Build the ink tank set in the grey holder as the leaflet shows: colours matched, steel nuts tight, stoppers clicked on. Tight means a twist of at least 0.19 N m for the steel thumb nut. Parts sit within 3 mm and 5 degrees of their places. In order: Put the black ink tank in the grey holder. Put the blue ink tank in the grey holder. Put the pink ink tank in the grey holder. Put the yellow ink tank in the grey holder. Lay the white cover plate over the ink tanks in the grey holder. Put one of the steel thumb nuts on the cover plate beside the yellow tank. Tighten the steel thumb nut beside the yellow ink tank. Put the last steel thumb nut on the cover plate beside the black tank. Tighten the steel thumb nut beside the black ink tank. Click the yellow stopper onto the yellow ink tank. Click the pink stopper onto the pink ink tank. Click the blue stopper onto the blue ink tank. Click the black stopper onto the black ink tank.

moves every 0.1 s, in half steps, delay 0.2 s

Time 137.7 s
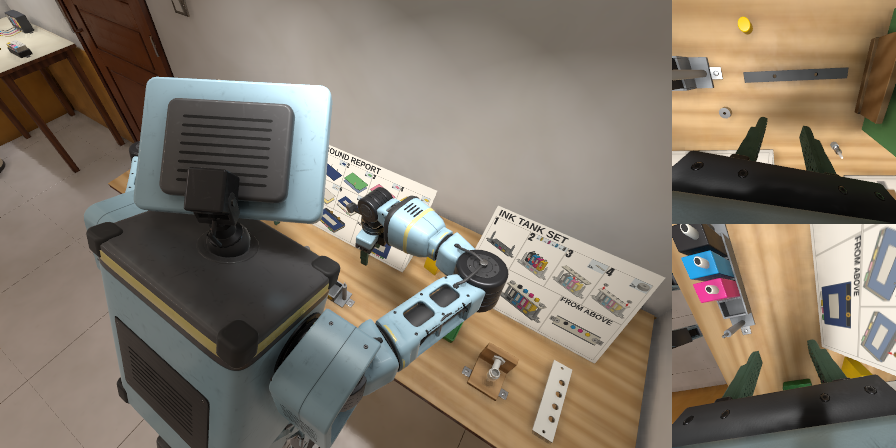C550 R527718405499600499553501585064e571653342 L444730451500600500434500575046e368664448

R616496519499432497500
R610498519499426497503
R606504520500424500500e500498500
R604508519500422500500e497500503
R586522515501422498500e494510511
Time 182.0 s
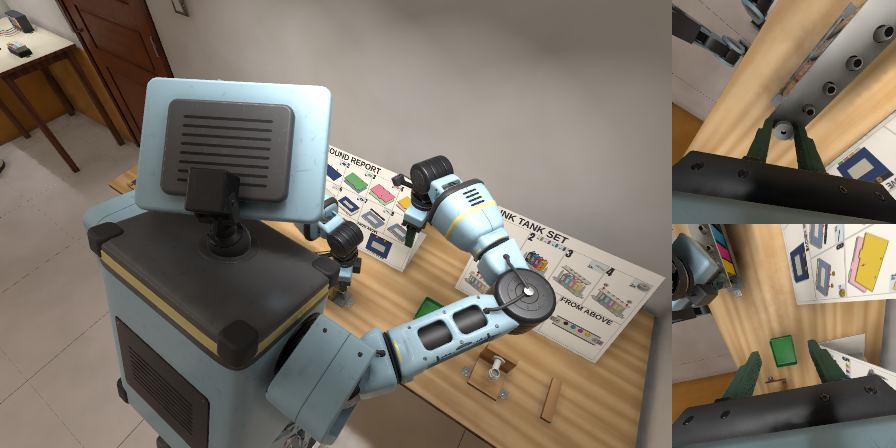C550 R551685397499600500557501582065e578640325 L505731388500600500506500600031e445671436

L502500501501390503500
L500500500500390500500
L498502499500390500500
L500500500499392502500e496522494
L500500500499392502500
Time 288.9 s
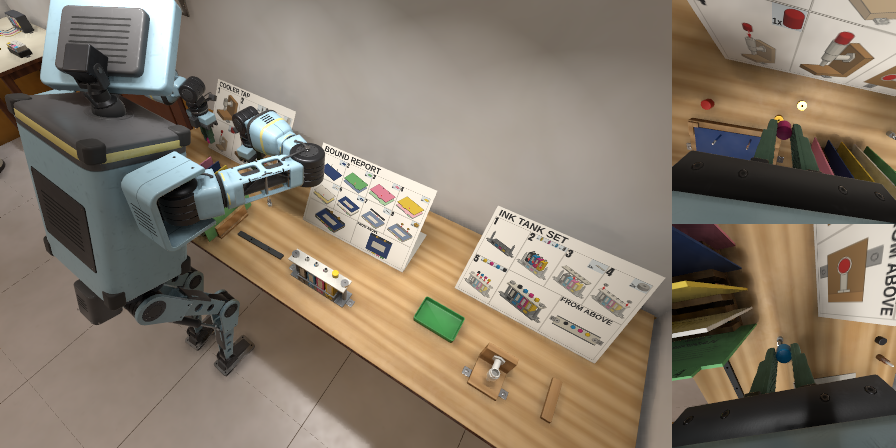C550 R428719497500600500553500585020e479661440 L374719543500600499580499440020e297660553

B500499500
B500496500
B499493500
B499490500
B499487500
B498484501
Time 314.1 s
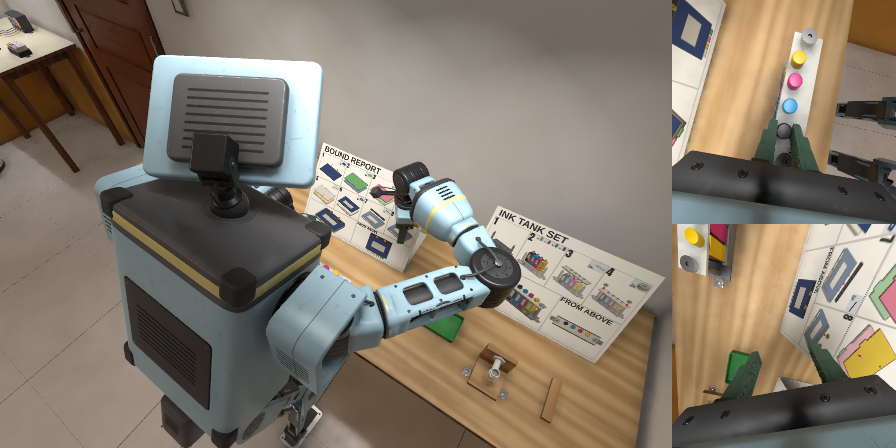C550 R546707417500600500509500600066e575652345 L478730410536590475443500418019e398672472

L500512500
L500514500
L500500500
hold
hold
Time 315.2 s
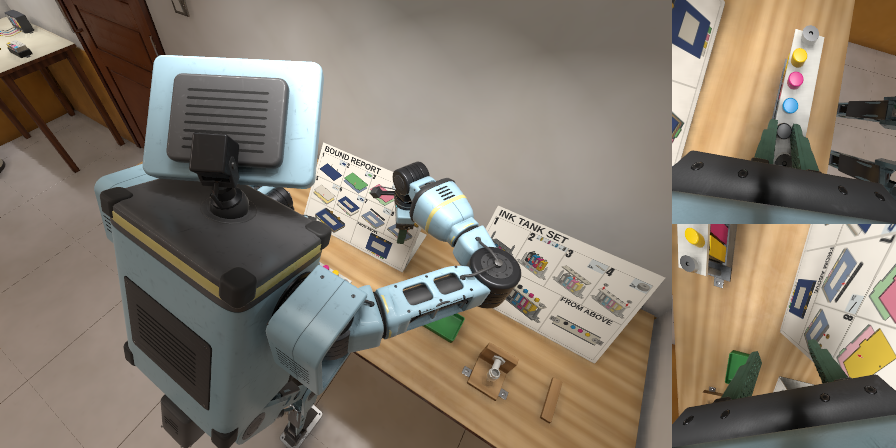C550 R546707417500600500509500600066e575652345 L478731410536590475443500418019e398673472

hold
L499492502
L499470502
L500442500500500500522
L500414500
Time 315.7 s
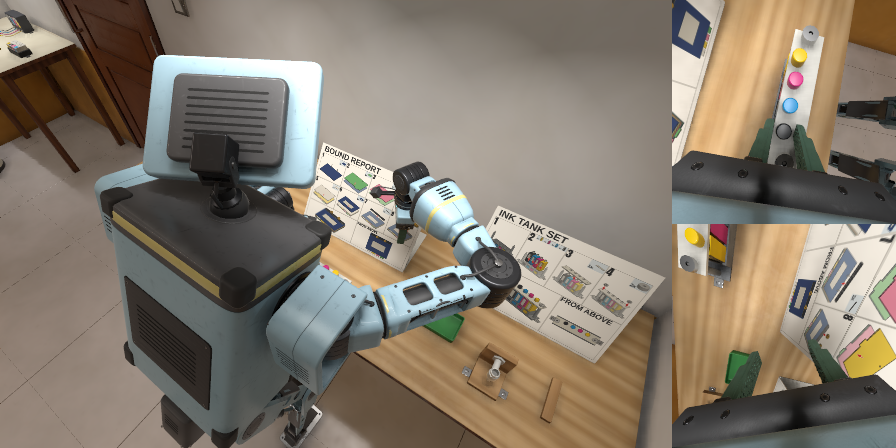C550 R546707417500600500509500600066e575652345 L478730410536590475443500418028e398672472

L500400500500502500539
L500400500
L500414500500500500519
L500436500
L500460500
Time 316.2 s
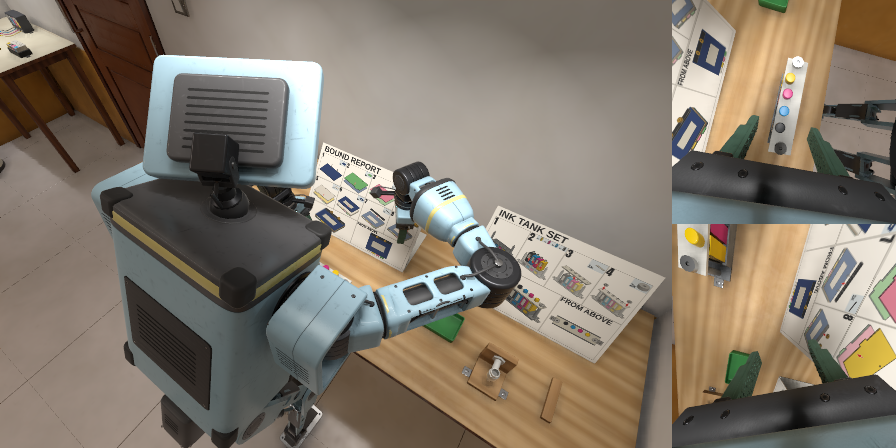C550 R546707417500600500509500600066e575652345 L478708411536590475442501418071e399659475

L500482500
hold
hold
hold
hold
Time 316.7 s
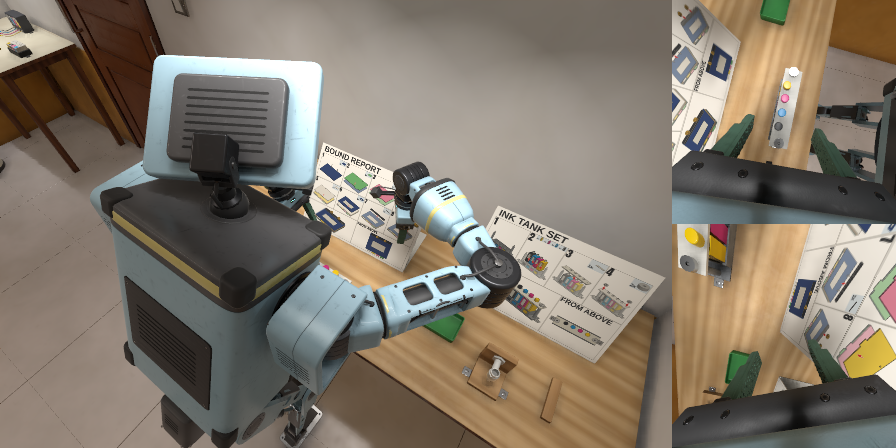C550 R546707417500600500509500600066e575652345 L478698410536590475443500418080e399653475

hold
hold
hold
hold
hold
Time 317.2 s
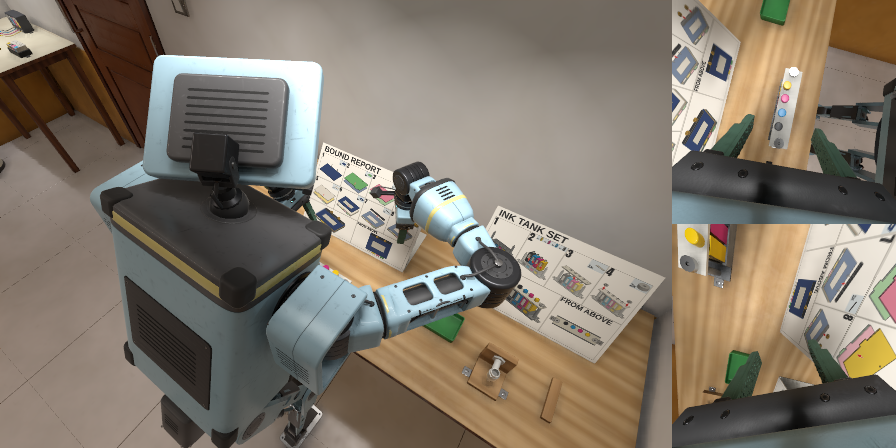C550 R546707417500600500509500600066e575652345 L478698410536590475443500418080e399653475

hold
hold
hold
hold
hold
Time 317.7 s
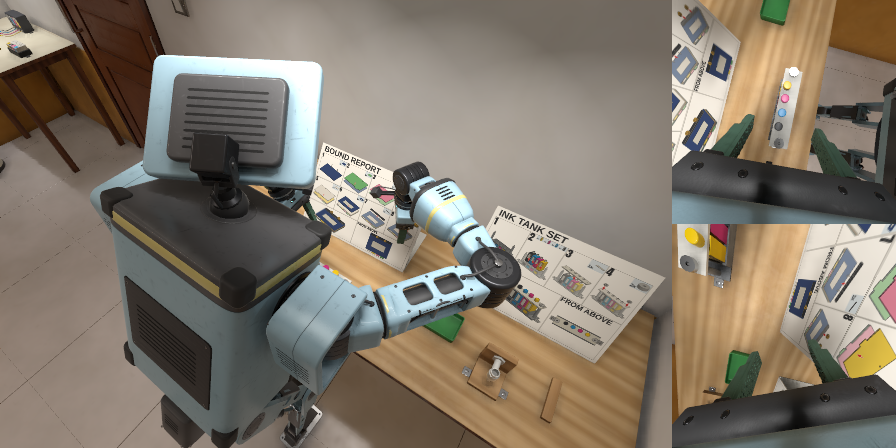C550 R546707417500600500509500600066e575652345 L478698410536590475443500418080e399653475

done
